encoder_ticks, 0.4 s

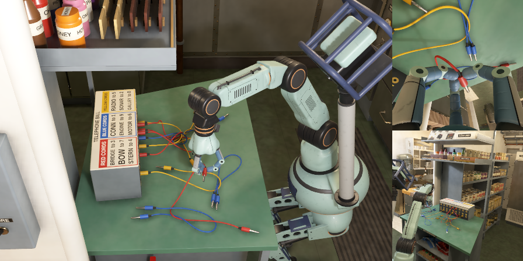R joints -36 15 65 -1 85 -86, 448 312 110, -1 15 -99, -52 84 13, 6, tips 0 -7 130, 11 11 132, -10 -1 130. Torso joints 47. Base. Camera 521 1277 1112, -4 -76 -65, -100 3 2
1634,2214,2785,2039,3017,1068,6,0,-7,130,11,11,132,-10,-1,130,47,0,0,2048

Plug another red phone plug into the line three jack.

1730,2206,2779,2039,2977,1398,0,0,3,123,-6,-3,117,5,-4,119,47,0,0,2048
